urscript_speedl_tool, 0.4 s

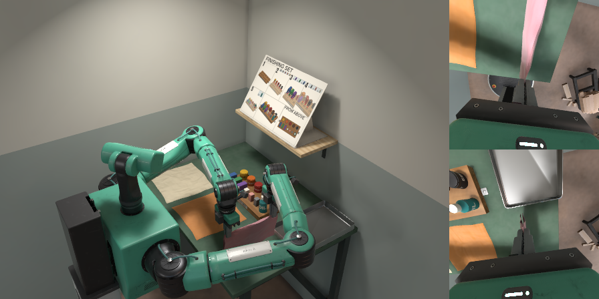R 190 1154 1309, 0 100 0, 53 0 -85, 2. L 2 1151 1191, 2 100 -3, 52 -4 -85, 2. Base. Camera 1321, -1 54 84, 100 1 0

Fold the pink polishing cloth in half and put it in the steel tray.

speedl(in_tool([0.100, 0.084, -0.009, -0.02, 0.00, -0.03]), a=5) # right
rq_move(250) # right
speedl(in_tool([0.103, 0.090, -0.002, -0.20, 0.00, -0.04]), a=5) # left
rq_move(246) # left
set_base([0.000, 0.000, 0.000])
